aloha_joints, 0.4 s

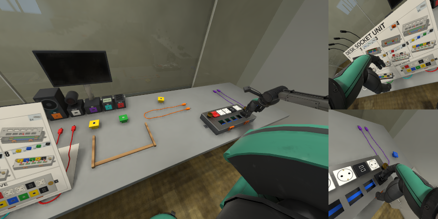R joints 77 118 -91 83 74 -42 52, 233 -799 880, 2 0 -100, 32 -95 1, 50, tips 15 14 125, 24 79 125, 7 79 126, -10 40 66, -22 39 59. L joints 77 97 -57 135 75 -69 43, 422 315 994, -1 1 -100, -100 0 1, 55, tips 15 -12 125, 24 -82 125, 6 -82 125, -10 -40 66, -21 -39 60. Torso joints 218. Base. Head -36 32. Camera 141 -52 1278, 60 -50 -63, -58 -81 9
[1.336, 1.692, -0.989, 2.362, 1.317, -1.198, 0.754, 0.57, 0.015, -0.012, 0.125, 0.024, -0.082, 0.125, 0.006, -0.082, 0.125, -0.010, -0.040, 0.066, -0.021, -0.039, 0.060, 1.338, 2.061, -1.588, 1.453, 1.288, -0.740, 0.903, 0.52, 0.015, 0.014, 0.125, 0.024, 0.079, 0.125, 0.007, 0.079, 0.126, -0.010, 0.040, 0.066, -0.022, 0.039, 0.059, 0.218, 0.000, 0.000, 0.000, -0.627, 0.557]

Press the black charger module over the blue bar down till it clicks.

[1.334, 1.691, -0.991, 2.361, 1.315, -1.196, 0.755, 0.58, 0.015, -0.012, 0.125, 0.023, -0.083, 0.125, 0.006, -0.082, 0.126, -0.010, -0.040, 0.066, -0.021, -0.039, 0.059, 1.334, 2.005, -1.681, 1.399, 1.285, -0.642, 0.947, 0.52, 0.015, 0.014, 0.125, 0.024, 0.079, 0.125, 0.007, 0.080, 0.126, -0.010, 0.040, 0.066, -0.021, 0.039, 0.059, 0.217, 0.000, 0.000, 0.000, -0.627, 0.557]
